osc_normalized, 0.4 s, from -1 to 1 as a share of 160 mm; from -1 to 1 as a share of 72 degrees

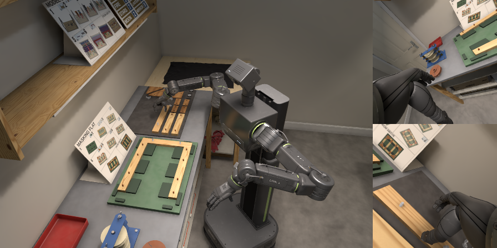R 288 -605 96, 0 1 -100, 81 -58 -1, 53, tips 13 6 105, 20 73 105, 5 72 106, -8 33 55, -18 33 50. L 421 330 225, 0 0 -100, -96 26 0, 81, tips 13 10 103, 18 -89 104, 3 -90 105, -11 -90 102, -24 -88 86. Base. Camera 896 991 1243, -36 -72 -60, -88 47 -3

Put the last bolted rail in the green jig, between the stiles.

[-0.008, -0.025, -0.146, -0.001, -0.002, -0.018, -0.33, 0.000, 0.000, 0.000, 0.000, 0.000, 0.000, 0.000, 0.000, 0.000, 0.000, 0.000, 0.000, 0.000, 0.000, 0.000, 0.000, 0.000, 0.000, 0.000, 0.000, 0.000, -1.00, 0.000, 0.000, 0.000, 0.000, 0.000, 0.000, 0.000, 0.000, 0.000, 0.000, 0.000, 0.000, 0.000, 0.000, 0.000, 0.000, 0.000, 0.000]
